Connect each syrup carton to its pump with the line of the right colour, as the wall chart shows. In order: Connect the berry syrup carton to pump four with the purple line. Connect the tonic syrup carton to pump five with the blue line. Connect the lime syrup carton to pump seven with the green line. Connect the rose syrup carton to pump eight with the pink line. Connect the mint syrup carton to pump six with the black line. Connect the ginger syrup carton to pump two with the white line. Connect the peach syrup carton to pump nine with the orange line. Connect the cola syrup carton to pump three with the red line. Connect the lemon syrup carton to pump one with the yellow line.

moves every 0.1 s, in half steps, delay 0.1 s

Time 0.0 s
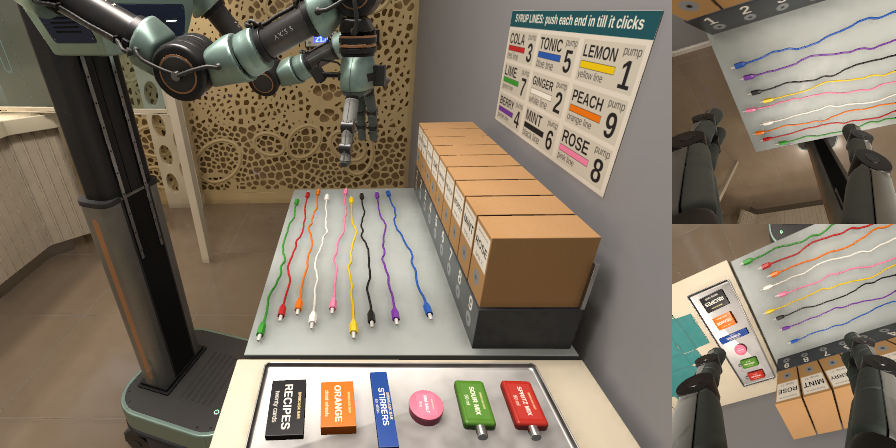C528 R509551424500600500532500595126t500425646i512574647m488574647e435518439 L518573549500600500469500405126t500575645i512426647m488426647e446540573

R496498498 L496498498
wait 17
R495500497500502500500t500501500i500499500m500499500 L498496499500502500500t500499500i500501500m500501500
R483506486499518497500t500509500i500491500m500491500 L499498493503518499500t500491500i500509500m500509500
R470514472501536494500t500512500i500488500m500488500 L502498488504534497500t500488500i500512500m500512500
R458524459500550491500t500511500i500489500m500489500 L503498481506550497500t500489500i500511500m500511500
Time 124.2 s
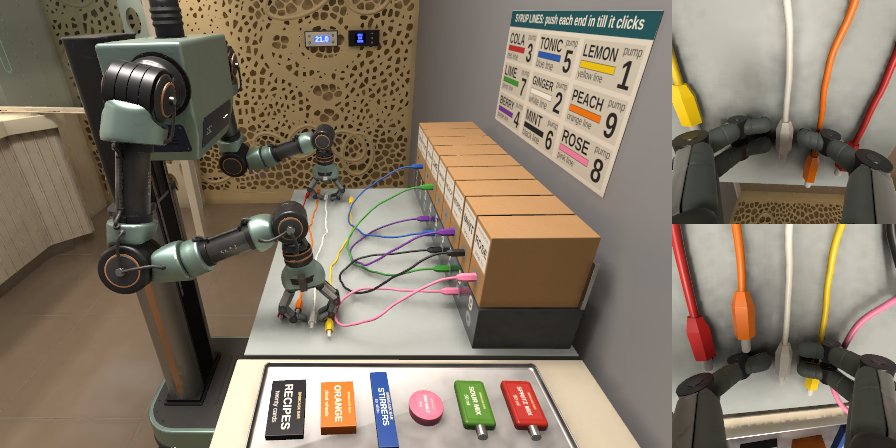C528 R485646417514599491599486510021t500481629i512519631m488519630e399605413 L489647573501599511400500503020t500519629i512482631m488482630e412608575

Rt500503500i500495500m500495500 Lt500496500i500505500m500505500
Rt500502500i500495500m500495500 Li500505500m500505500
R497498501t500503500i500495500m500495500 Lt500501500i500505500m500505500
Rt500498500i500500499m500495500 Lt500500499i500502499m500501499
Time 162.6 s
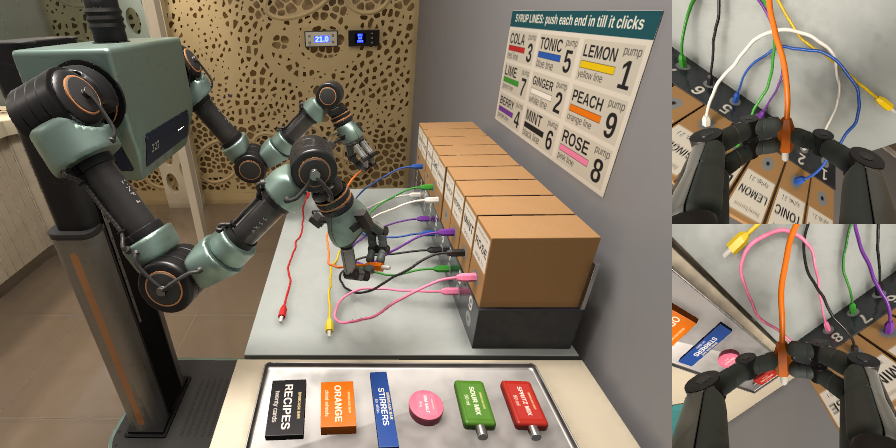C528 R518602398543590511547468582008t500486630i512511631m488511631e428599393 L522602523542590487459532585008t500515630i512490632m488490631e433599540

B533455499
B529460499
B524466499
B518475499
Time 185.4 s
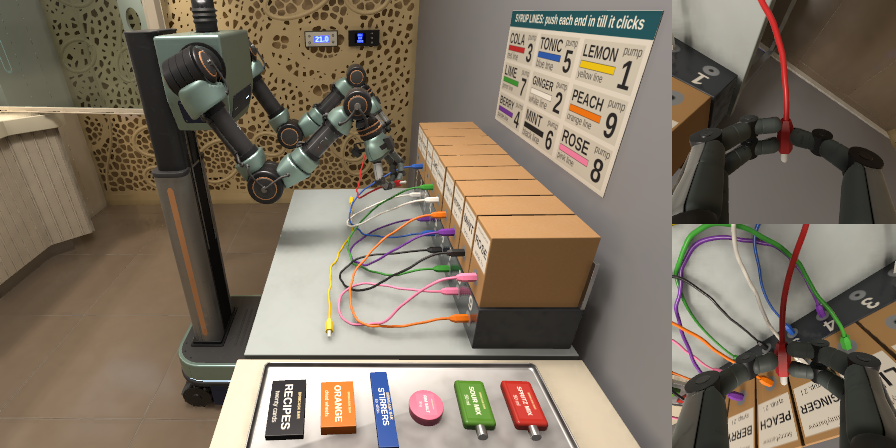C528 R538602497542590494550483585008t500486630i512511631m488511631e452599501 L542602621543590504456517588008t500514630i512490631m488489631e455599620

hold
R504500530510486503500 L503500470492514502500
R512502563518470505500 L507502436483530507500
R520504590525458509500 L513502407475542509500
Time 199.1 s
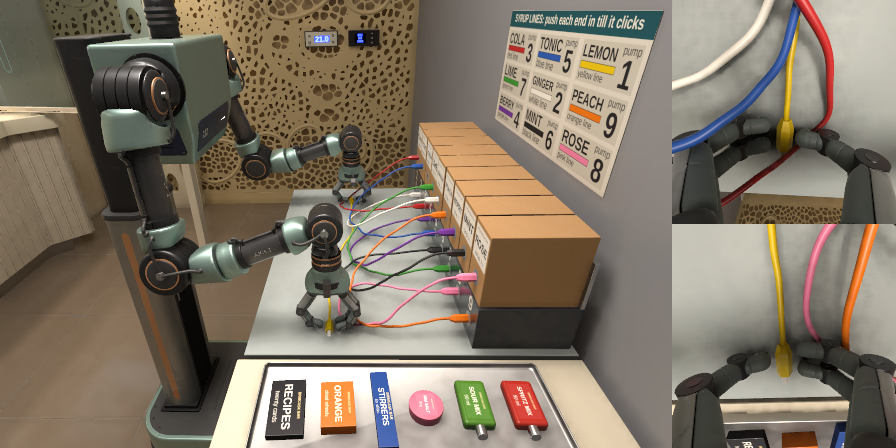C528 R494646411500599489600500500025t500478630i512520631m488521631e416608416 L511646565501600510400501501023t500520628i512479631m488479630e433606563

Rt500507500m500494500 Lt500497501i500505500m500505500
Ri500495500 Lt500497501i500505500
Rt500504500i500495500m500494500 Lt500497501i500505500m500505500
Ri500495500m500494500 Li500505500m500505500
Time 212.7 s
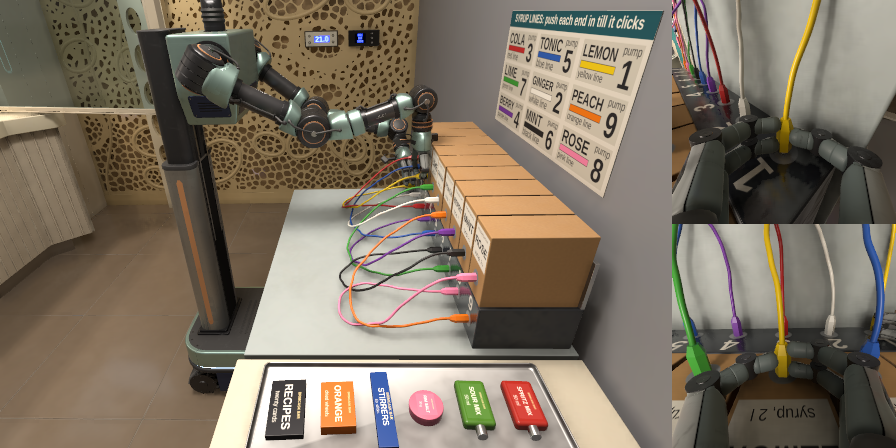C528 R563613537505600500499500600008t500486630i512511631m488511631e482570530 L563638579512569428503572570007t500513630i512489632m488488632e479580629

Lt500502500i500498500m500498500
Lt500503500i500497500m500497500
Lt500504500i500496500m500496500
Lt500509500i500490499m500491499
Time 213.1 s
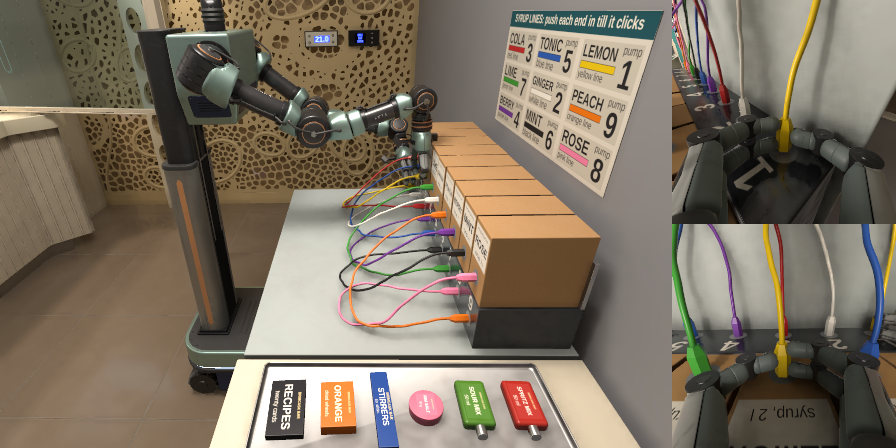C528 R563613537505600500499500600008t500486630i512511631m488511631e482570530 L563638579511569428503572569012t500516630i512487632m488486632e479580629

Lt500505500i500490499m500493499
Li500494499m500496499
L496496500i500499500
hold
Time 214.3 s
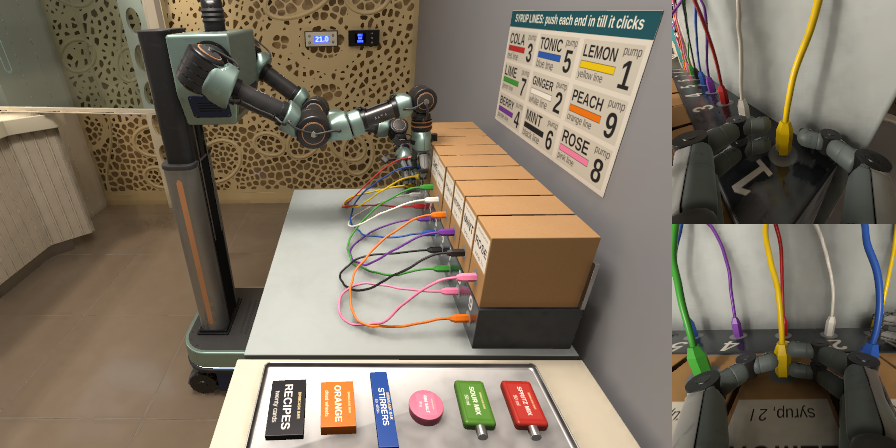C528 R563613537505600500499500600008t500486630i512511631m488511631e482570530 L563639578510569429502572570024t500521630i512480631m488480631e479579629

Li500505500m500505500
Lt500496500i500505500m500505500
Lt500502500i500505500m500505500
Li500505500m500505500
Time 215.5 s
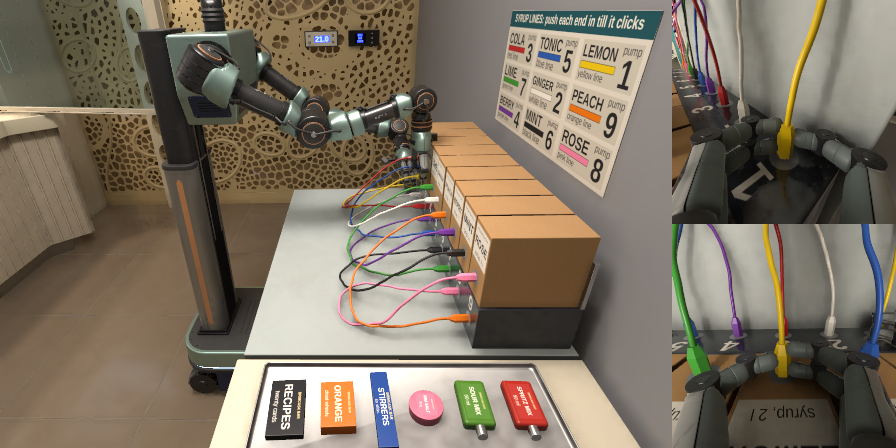C528 R563613537505600500499500600008t500486630i512511631m488511631e482570530 L563639578511569429502572570009t500516629i512491630m488488630e479579628

Lt500486493i500511494m500513494
hold
hold
R500498500t500511493i500491495m500491495 L504496502498498499500
Rt500501500i500499500m500499500 L510494503499496497500
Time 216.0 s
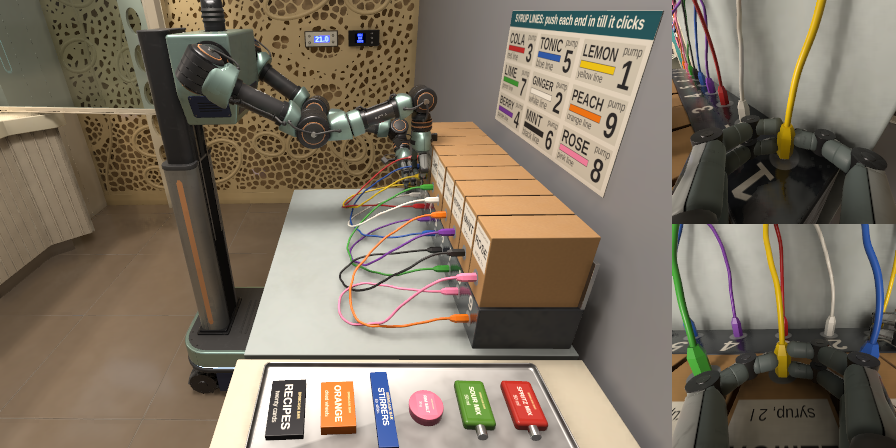C528 R563613537505600500499500600008t500486630i512511631m488511631e482570530 L563639578511569428502572570009t500516629i512491630m488488630e479579628

R502498501t500498500i500501500m500501500 L517494502t500486492i500512494m500514493
R502498501t500497500i500503500m500503500 L521494502t500484490i500513492m500515491
Rt500496499i500504499m500504499 L523494503t500482489i500515491m500517490
Rt500493499i500508500m500508500 L519494503501498498500t500482489m500517489
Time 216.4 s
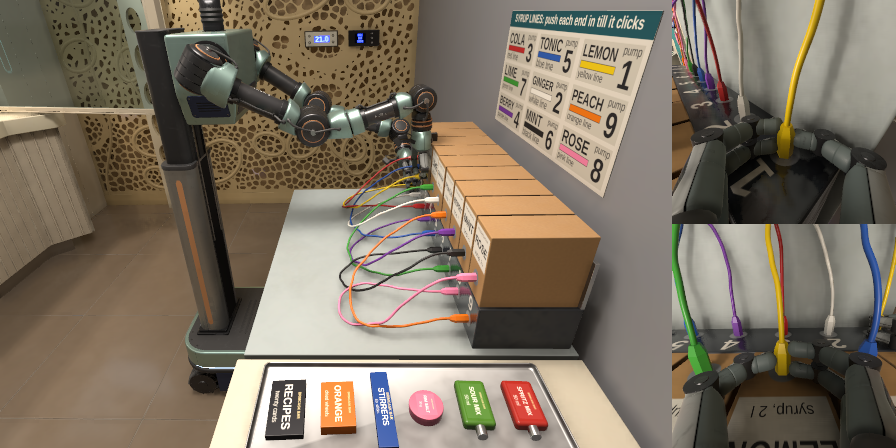C528 R563612537506600500499500600013t500483630i512513631m488514631e482569530 L565640577511569428502572569008t500515628i512492630m488488630e484573628

Ri500507500 L520492506t500482489m500517491
Rt500497500i500505500m500505500 L520490506i500515491
Le525460504
hold
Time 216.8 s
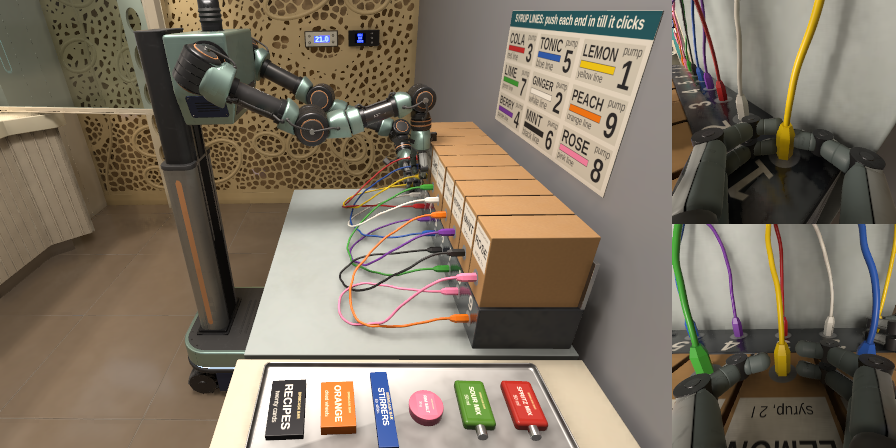C528 R563612537506600500499500600025t500478630i512520631m488520631e482569530 L565640577512569428502572569006t500514627i512492630m488488630e486569628

R503502499 L512488507
L501486507
L495486509
L492488507
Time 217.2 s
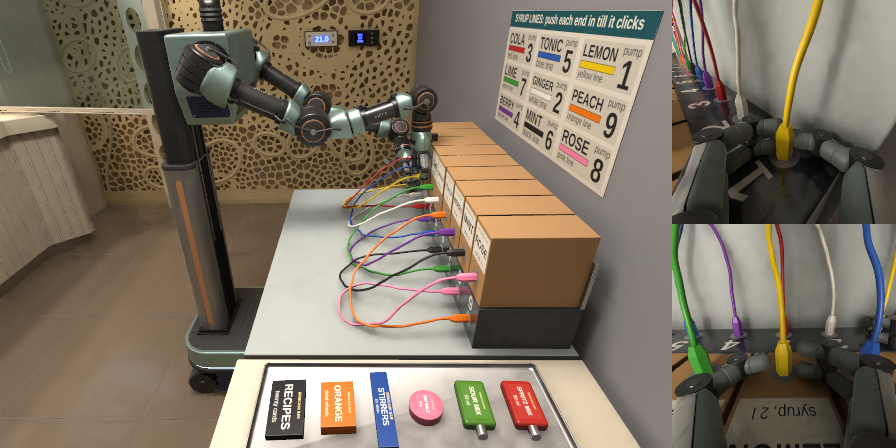C528 R563613536505600500499500600025t500478630i512520631m488520631e482569530 L565640577513569429502572570006t500513628i512492630m488489631e482575628

hold
hold
hold
Lt500491495i500508496m500509495
L497490505t500500499i500501500m500501500
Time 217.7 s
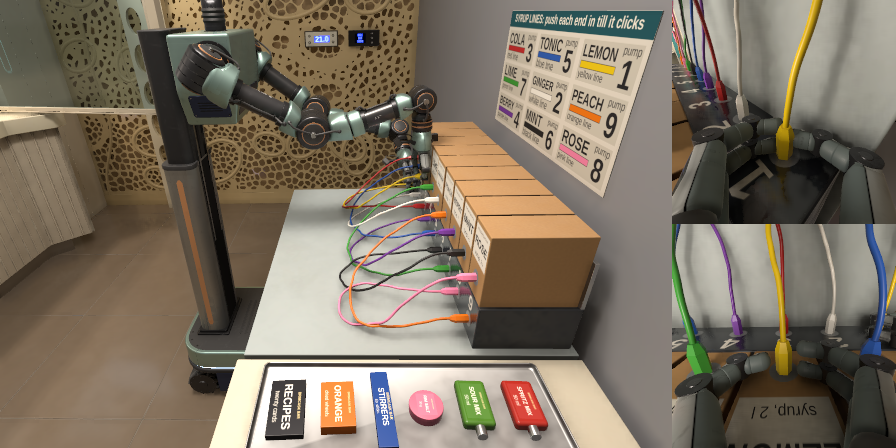C528 R564613536507600500499500600025t500478630i512520631m488520631e481571530 L565640577513569429502572570006t500514628i512492630m488489631e480578628

R497496501 Lt500501500i500499500m500499500
L498492508t500502499i500498499m500498499
R497494501 L494488520t500502499i500497499m500497499
R496488503 L493480535t500507500i500490499m500492499
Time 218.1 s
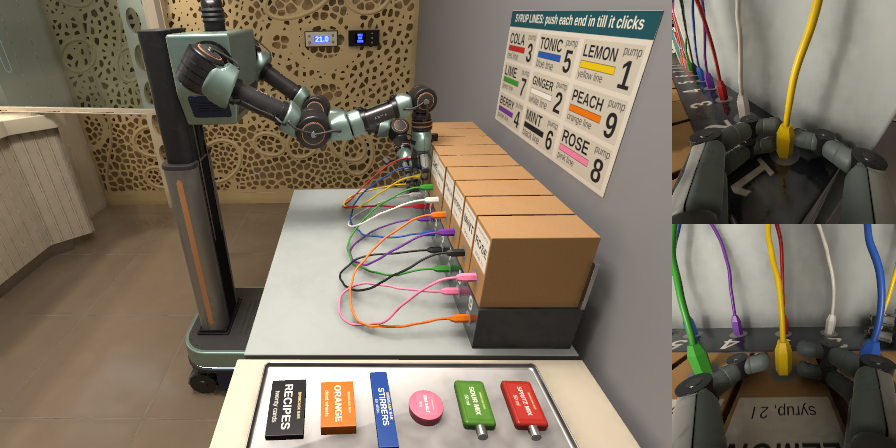C528 R563613537506600500499500600025t500478630i512520631m488520631e482570530 L564639578513569429502572570013t500517629i512489631m488486632e479579629

R490480501503500499500 L486470556t500510500i500487498m500490499
R481472501505500496500 L480460571t500506501m500492499
R469474499513500489500 L472450569i500494500m500496499
R460476499519500481500 L467440562i500499501m500499500
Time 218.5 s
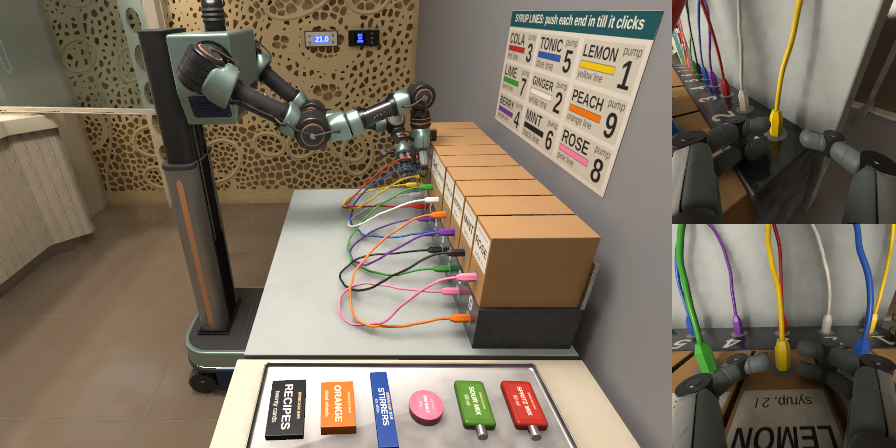C528 R561609537509600503499497600025t500478630i512520631m488520631e478575530 L562632591513569429502572570031t500525629i512476630m488477631e473587636

R449480489524506477500t500493500i500508500m500508500 L461430552
R442480478527514476500t500486503i500514503m500514503 L457416543499498502500
R433478464530524478500 L452410542501494503500t500505500i500495500m500495500
R427470442529540488500 L447414553505484507500t500511503i500489503m500489503
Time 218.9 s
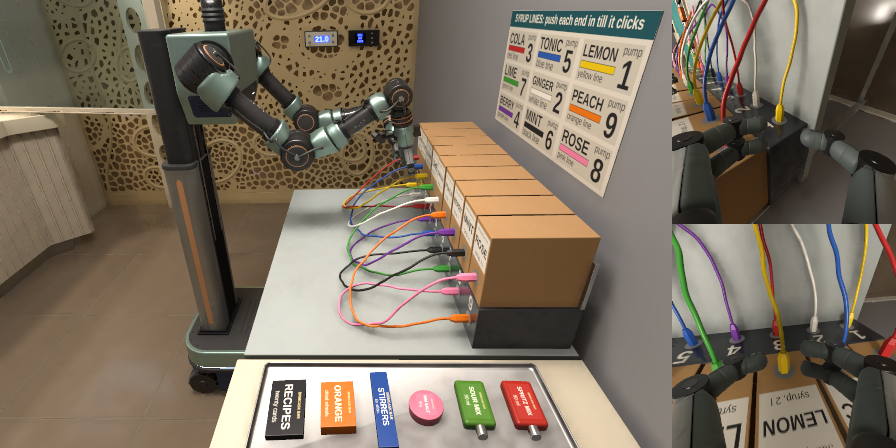C528 R552605535524595517502482598037t500472631i512526632m488526631e468588526 L555619601514569429501572570031t500525629i512476631m488476631e468591642

R426462426528552499500 L444426565509472512500i500490503
R428458418530558507500 L444438579512462516500t500506503
R429458416533560511500 L445450586513454518500
R431458417529558513500 L444454588515452519500
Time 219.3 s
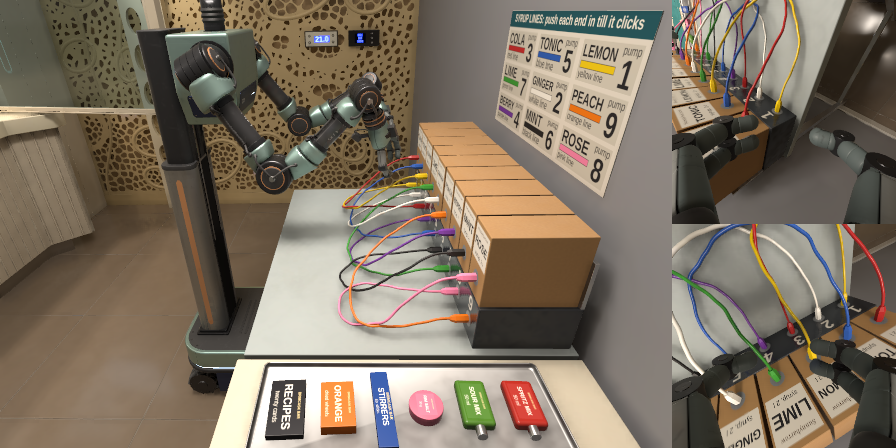C528 R537597521537589525534462586053t500464633i512534634m488534633e455596505 L544603615522575437482566573051t500535632i512466634m488466633e460595653

R433460421523556512500 L445456586515452519500
R438462430509552512500 L445454591516450520500
R445468441499544511500 L442454596516448520500
R464478462494530506500 L447456590515452519500
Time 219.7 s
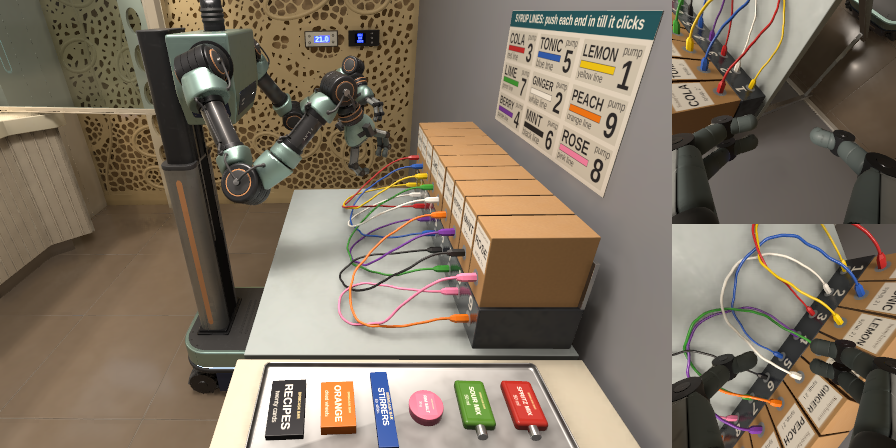C528 R522588504540589521570455556053t500464633i512534634m488534634e441587470 L531592636531586459444551565052t500535633i512466634m488466634e451590677

R485490485 L456466574512460516500
R497496496 L474478545508476511500
L488490518
hold
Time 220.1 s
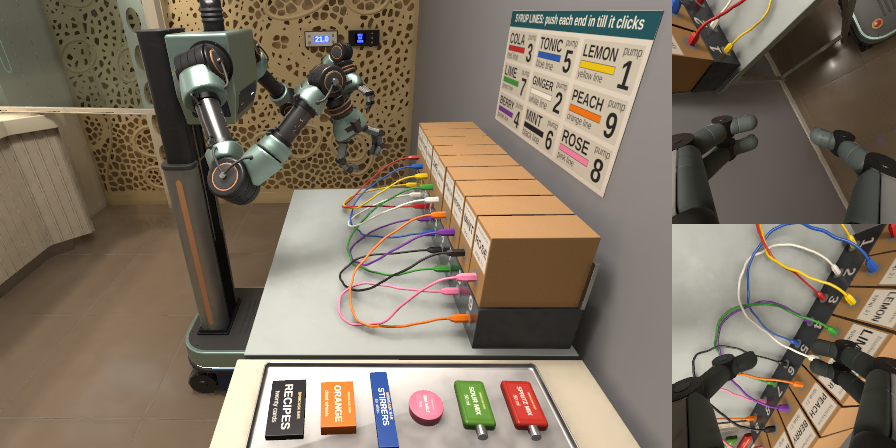C528 R519586500540590516576458550053t500464633i512534634m488534634e439585467 L523587650531591473425541553052t500535633i512466634m488466634e448584688

L498498499500500500500
hold
hold
hold
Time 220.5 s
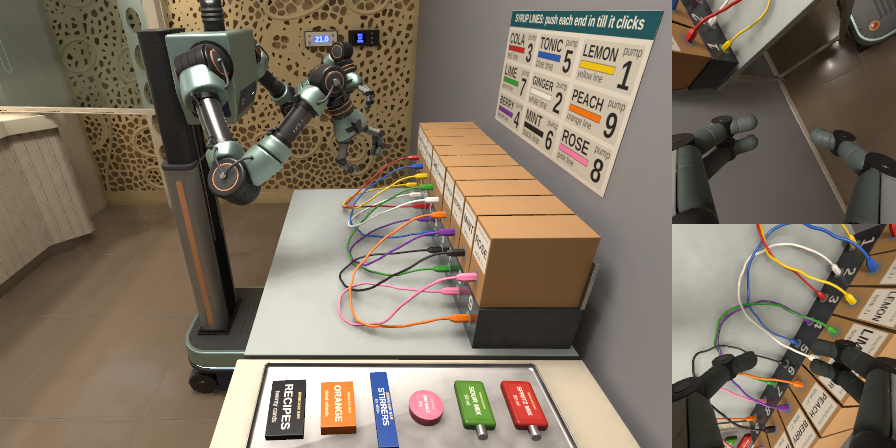C528 R519587500540590516576458550053t500464633i512534634m488534633e439585467 L523586650530592474425540552052t500535633i512466634m488466634e448583688

hold
hold
hold
hold
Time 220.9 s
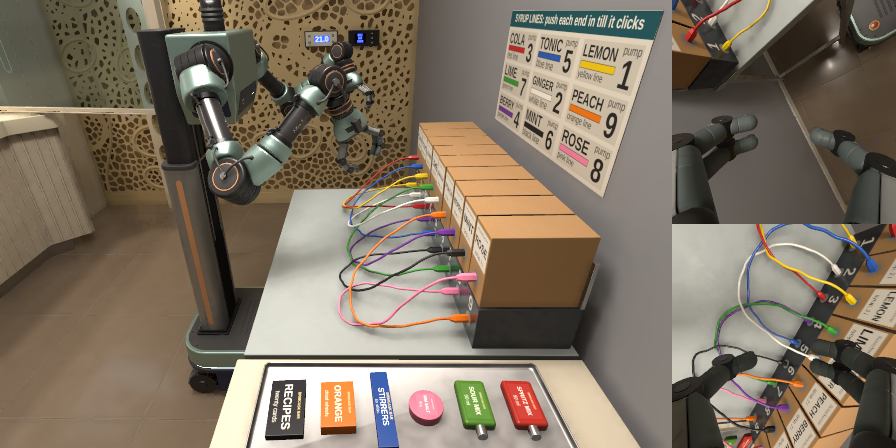C528 R519587500540590516576458550053t500464633i512534634m488534633e439585467 L523586650530592474425540552052t500535633i512466634m488466634e449583688

hold
hold
hold
hold
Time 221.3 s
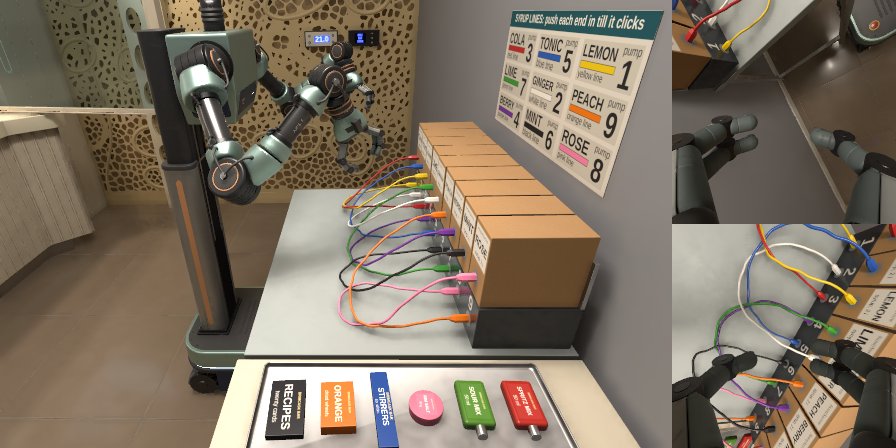C528 R519587500540590516576458550053t500464633i512534634m488534634e439585467 L523586650530592474425540552052t500535633i512466634m488466634e449583688

done
